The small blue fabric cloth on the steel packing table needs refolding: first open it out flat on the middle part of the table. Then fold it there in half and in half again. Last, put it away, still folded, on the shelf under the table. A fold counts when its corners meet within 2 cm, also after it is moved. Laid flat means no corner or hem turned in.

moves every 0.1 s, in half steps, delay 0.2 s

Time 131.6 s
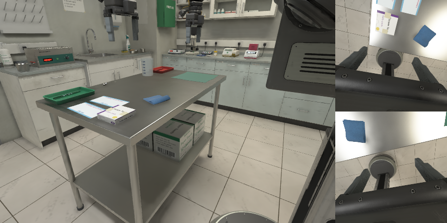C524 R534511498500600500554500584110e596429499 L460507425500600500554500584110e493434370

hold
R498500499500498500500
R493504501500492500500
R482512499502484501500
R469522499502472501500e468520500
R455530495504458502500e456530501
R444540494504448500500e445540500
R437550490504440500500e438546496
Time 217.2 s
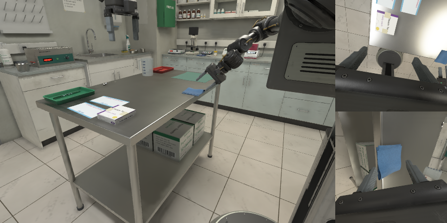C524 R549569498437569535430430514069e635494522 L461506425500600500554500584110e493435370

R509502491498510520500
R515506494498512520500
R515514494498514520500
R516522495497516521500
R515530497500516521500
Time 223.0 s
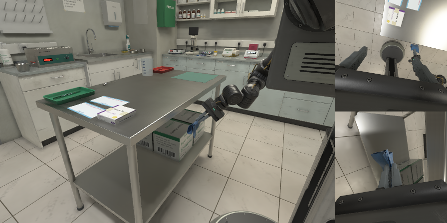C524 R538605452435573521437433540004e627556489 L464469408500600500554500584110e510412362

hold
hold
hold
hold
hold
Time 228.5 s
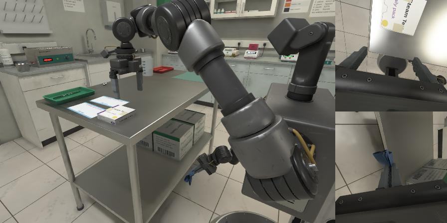C524 R538689452435573521438433540004e628638488 L464554407500600500554500584110e508495361

R501524498e497536501 L500524500e511532509
R500516500e498520499 L502516501e505520503
R500508500e500508500 L500508500e498508499
Re500502500
hold
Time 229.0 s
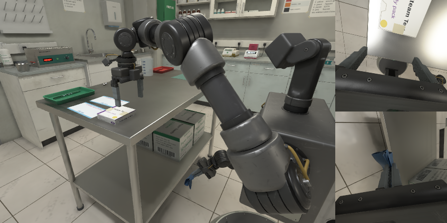C524 R538696452435573521438433540004e628648489 L464560408500600500554500584110e510504362

hold
hold
hold
hold
hold
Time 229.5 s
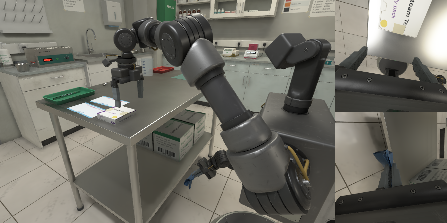C524 R538696452435573521438433540004e628648489 L464560408500600500554500584110e510504362

hold
hold
hold
hold
hold
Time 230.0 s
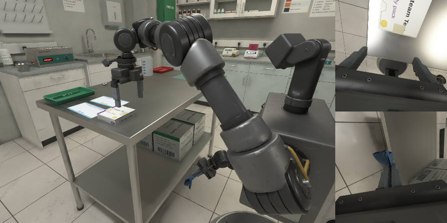C524 R538696452435573521438433540004e628648489 L464560408500600500554500584110e510504362

hold
hold
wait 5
R457500529505500507500
R413498557511500517500
R387496577515500522500
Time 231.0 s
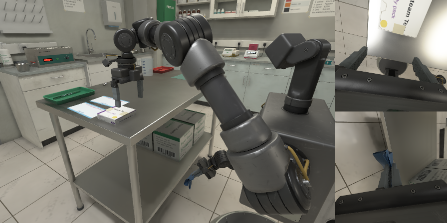C524 R538696452435573521438433540004e628648489 L464561408500600500554500584110e510504362

R388498575513500521500e450486511
R389498576511500517500e444486510
R387500577508500514500e440486506
R389504573505500507500e436488501
R390506572e429486497
